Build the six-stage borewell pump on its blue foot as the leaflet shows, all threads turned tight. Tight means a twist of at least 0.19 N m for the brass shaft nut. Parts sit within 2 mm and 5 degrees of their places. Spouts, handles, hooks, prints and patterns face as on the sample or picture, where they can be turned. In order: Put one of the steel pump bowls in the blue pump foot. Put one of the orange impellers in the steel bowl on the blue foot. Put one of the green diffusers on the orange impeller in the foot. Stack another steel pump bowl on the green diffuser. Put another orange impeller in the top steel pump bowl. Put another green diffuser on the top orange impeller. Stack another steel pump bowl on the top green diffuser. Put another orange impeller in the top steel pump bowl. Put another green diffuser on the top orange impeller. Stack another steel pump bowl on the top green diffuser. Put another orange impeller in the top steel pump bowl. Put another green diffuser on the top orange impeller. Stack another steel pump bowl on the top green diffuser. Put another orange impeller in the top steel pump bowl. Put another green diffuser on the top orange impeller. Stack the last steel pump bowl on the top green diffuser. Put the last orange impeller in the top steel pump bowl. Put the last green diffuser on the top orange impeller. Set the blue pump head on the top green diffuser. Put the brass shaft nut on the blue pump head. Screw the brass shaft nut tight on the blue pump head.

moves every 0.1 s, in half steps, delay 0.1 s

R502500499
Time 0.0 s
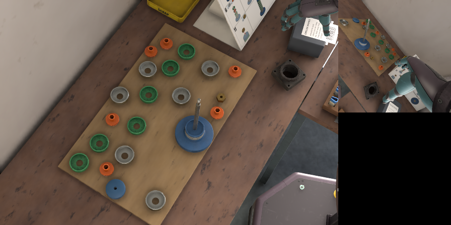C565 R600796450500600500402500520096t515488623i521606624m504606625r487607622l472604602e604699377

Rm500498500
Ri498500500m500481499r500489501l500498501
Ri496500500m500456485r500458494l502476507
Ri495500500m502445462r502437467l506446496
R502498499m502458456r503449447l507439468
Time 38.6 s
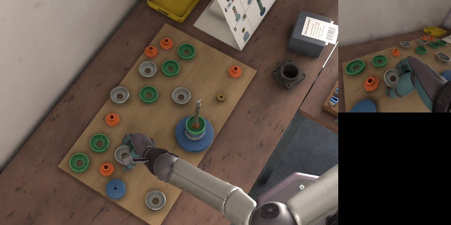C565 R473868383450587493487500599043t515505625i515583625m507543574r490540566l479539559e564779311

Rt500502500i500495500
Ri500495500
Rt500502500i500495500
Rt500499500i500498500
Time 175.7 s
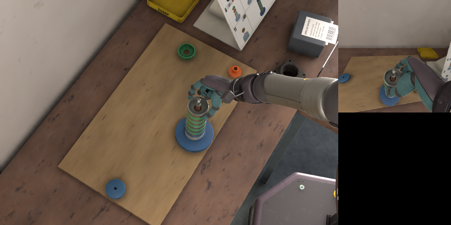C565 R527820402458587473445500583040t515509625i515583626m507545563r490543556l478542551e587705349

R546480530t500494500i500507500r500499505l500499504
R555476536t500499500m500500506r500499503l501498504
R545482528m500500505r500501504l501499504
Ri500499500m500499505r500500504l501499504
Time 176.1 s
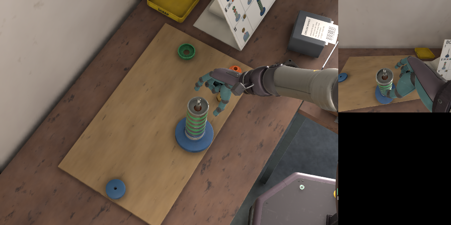C565 R534817407458587473445500584052t515502625i515592626m507544570r490541561l478539555e591703352

Rl500501503
R504498502r500500502l500500502
Rr500500502l500500501
Rr500499501
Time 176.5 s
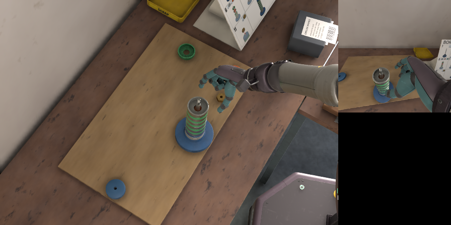C565 R535816408458587473445500583050t515502625i515591626m507543574r490541565l478539559e593701354

R506502506500502500500t500511500i500490500r500499501
R511510517500504500500e481512503
R521526539500508500500t500510500i500490500e462526515
R536544565500512500500t500509500i500490500e443544533
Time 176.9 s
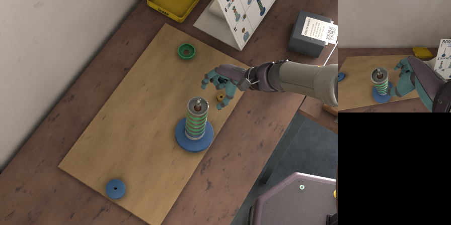C565 R536817410458587473446500584037t515511625i515582626m507543574r490540566l478539560e592702354

R547558586500514500500t500509500i500489500e430558553
R554568601500516500500t500509500i500494500e426570570
R558574606500518500500t500500499i500496499e430578579
R559576605500518500500t501505499i501491498m500500499r500500499l500500499e437584587
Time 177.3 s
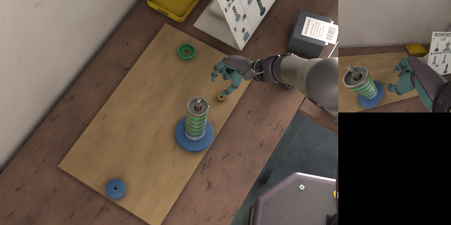C565 R543827424456587477453500588022t515521625i515572626m507543574r490540566l478539560e582710362

R559576605500518500500t500501500i500497500m500500501r499500500l501500500e450586591
R559576605500518500500t500506499i500495499m500500499r500500499l501500499e459588594
R559580605500520500500t499501501i499503501m500500501r500500501l500500501e469592595
R557582601500518500500e478594594
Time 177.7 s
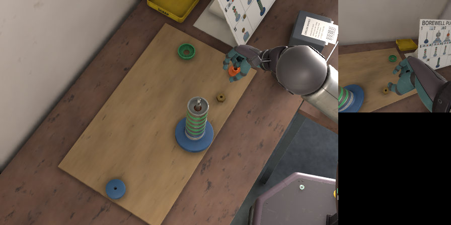C565 R553840442454587481462500593016t515524624i515567625m507543573r490540565l479539559e572724377

R548584588500516500500
R538584568500512500500t500499500
R526574543501510502500
R515558523
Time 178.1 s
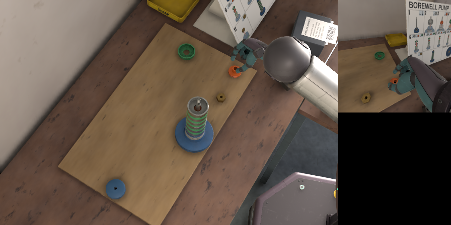C565 R560854456452587484470501596018t515523625i515570626m507543574r490540566l478539560e569740392

R508536509
R504518502
hold
hold
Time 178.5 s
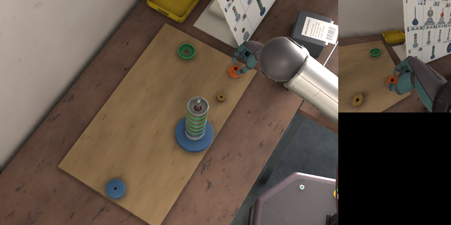C565 R562861459452586486472500596019t515523625i515570626m507543574r490540566l478539560e569747396

hold
hold
hold
R501498497
R501496497
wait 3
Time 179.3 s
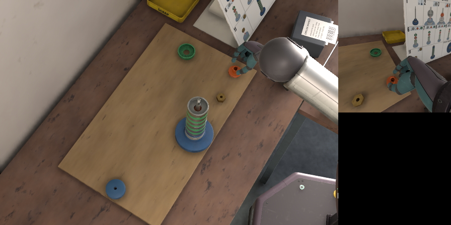C565 R561861458452586486472500596019t515523625i515570626m507543574r490540566l478539560e569747396

R501510502500484500500t500507500i500494500e500518512
R499518503500470500500
R499524503500468500500i500493500
R501522502500476500500t500505500i501493500
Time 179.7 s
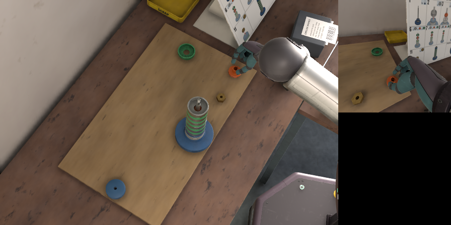C565 R561862459453587483466500594012t515527625i515566626m507543574r490540566l478539560e569749398

R502516499t500505500i501493500
R502510499t500505500i501493500
Rt500503499i500496499
Rt501507497i501492497m500500498r500500498l501500498
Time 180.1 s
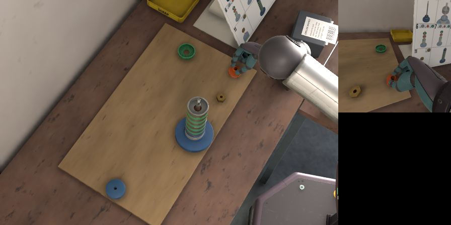C565 R561865459455587478456500590006t515531625i516560627m507543574r490540566l478539560e570753401

Rt501512496i502489495m500500497r500500497
Rt501513496i502488496m500500497l501501497
Rm500500497r500500497
Rm500500497r500500497l501500497
Rm500500497r500500497l501500498
